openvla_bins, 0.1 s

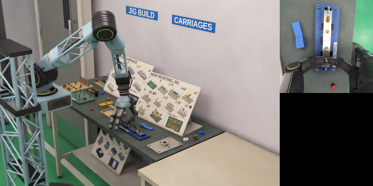R -75 183 2218, 9 98 17, -80 17 -58, 4, tips 0 -16 157, 30 96 175, 0 12 160, -30 100 174. Base. Camera 1011, 0 -93 -36

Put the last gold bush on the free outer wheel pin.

128 129 129 128 128 128 0 128 128 128 128 128 128 128 128 128 128 128 128 128 128 128
